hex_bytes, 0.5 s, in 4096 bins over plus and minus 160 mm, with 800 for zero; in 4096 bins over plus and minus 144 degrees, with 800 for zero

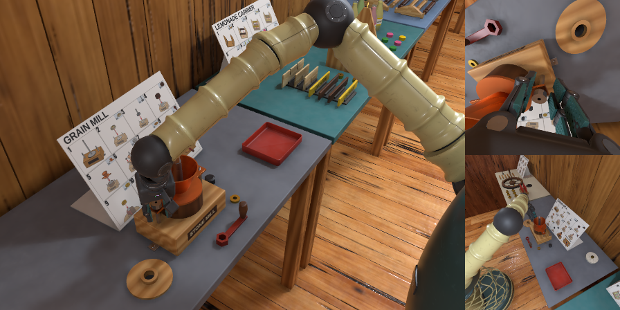R -184 759 719, -10 95 29, -94 0 -33, 35. Base. Camera 903, 0 63 77, 100 0 0

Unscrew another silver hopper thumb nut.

7778E983390F7FEB49AF67FF8007FF
